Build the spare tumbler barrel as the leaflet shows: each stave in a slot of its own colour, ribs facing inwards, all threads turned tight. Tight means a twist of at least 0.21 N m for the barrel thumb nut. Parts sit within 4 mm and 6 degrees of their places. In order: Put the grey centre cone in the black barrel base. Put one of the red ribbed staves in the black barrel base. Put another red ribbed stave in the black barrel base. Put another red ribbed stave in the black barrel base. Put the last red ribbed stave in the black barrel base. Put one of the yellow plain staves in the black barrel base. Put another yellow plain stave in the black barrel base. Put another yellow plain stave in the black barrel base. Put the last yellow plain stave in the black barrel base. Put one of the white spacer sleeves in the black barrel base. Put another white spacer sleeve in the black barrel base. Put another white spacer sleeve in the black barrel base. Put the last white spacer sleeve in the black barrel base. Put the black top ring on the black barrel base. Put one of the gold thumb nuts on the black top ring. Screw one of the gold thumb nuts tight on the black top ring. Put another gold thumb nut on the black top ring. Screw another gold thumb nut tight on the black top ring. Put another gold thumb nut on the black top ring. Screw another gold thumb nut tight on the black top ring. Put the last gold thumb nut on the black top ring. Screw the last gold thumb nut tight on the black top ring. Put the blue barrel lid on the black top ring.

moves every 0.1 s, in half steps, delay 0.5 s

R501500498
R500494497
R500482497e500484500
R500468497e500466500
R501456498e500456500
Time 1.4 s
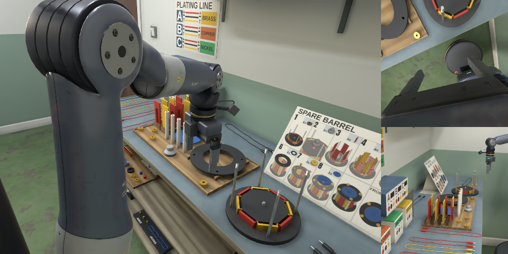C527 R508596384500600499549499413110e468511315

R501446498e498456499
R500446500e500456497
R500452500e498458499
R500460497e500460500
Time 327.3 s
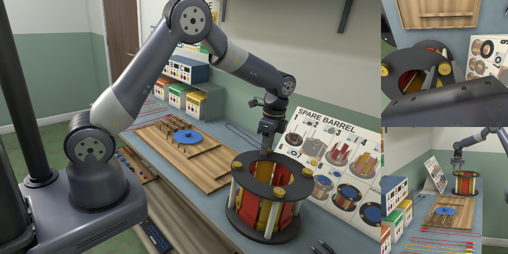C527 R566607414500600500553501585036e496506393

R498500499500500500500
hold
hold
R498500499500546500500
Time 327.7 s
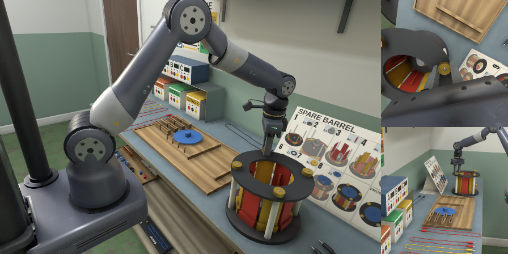C527 R566607414500600500520500598027e496506393

R498500499502592501500
R498500499502610501500
R498500499502612501500
R500500497502610501500
R500500497502612501500
R497500498502612501500
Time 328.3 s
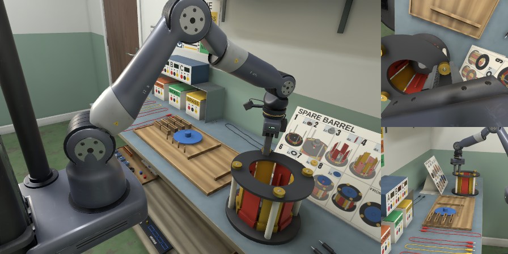C527 R566607414500600500541500591027e495506393

R497500498500610500500
R497500498500610500500
R497500498502612501500
R497500498502612501500
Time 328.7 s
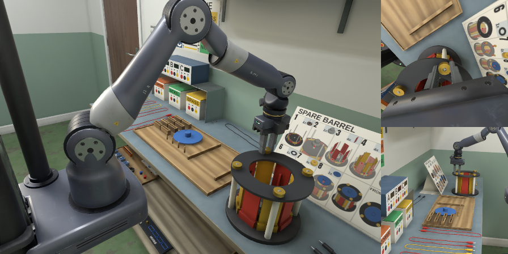C527 R566607414500600500595500531027e496506393

R497500498502610501500
R497500498502610501500
R497500498502610501500
R497500498502612501500
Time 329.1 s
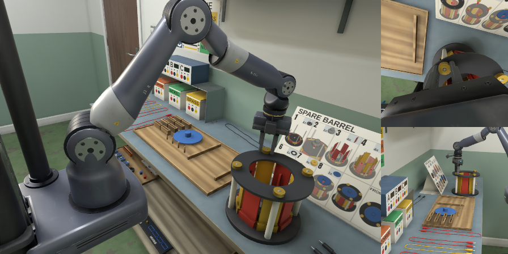C527 R566607414500600499587500451027e496506393

R497500498502612501500
R496500499502612501500
R496500499502610501500
R496500499503610500500
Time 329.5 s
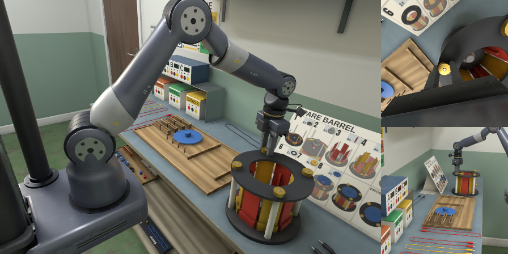C527 R566607414500600499522499403027e496506393

R496500499503610500500
R497500500503612500500
R497500500502612501500
R497500500500610500500
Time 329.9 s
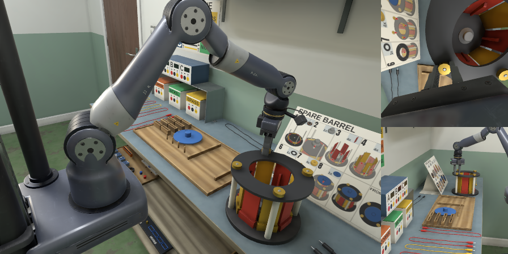C527 R566608414500600499443499418027e496507393

R497500500500612500500
R498500499501612498500
R498500499501606498500
R498500499500582500500
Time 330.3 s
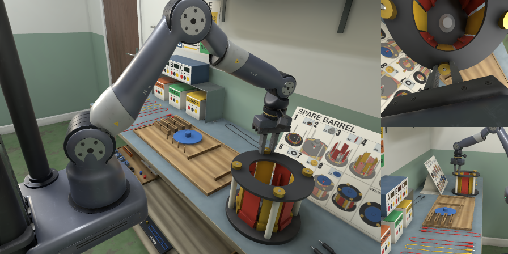C527 R566608414500600499401500487027e496506393

R498500499500554500510
R498500499500528500509
hold
hold
